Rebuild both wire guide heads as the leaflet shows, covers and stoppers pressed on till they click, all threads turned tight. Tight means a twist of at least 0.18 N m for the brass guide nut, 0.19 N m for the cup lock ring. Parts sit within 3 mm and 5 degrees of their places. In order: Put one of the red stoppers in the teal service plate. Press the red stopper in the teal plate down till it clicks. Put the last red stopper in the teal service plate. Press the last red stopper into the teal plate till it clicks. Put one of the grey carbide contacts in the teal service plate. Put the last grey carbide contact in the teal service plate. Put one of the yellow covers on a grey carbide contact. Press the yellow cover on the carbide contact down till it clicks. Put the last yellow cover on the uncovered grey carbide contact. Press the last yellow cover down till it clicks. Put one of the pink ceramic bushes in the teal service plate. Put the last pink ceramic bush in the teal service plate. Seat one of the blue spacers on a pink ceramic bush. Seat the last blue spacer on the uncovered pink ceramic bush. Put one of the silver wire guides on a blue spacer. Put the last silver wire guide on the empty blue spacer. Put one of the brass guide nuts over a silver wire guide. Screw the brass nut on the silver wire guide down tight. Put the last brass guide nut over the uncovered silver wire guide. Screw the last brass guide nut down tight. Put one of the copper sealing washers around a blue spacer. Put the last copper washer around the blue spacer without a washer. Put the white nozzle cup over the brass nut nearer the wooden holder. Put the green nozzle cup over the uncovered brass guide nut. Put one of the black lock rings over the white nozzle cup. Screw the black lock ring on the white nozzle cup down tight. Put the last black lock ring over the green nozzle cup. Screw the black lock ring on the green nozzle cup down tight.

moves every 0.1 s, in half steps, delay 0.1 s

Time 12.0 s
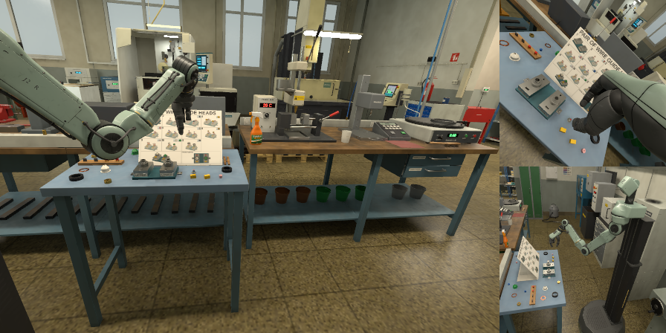C521 R429550492500600500464500593017t520530649i520580650m508553590r487549580e402540410

R406532535500494500500t500501500i500498500m500499500r499500500
R406530533500492500500t500504500m500500501r500500501
R406530533502492502500t499502501m500500501r500500501
R408530533502494502500t500511497i501490497m500500499r500500499
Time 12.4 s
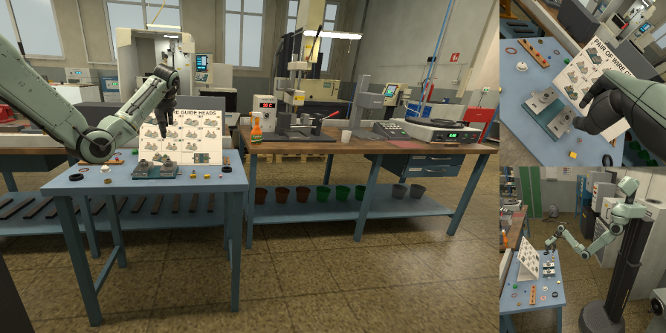C521 R408557500501600499459501591012t520533649i521576650m508552590r486548580e391544411

R408532533500494500500t502522494i504478493m500499496r500500496
R406530535500494500500t500499500i500503500m500500501r500500501
R406532533502492502500m500500502r500500502
R406530533502492502500t499489503r500500502
